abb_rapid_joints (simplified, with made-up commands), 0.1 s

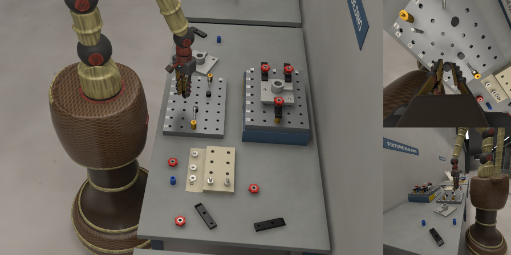R joints -17 -2 40 123 -3 20 -31, 354 96 122, 0 -2 -100, 78 -63 1, 22. Torso joints 269. Base. Camera 494 -1280 1427, -5 67 -74, 100 8 0
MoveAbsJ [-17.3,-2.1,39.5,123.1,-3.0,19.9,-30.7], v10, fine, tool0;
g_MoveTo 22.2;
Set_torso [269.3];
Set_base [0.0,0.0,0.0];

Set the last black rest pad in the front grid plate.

MoveAbsJ [-24.9,1.2,40.3,120.1,-0.2,18.5,-26.8], v400, fine, tool0;
g_MoveTo 13.3;
Set_base [0.1,-0.1,0.0];
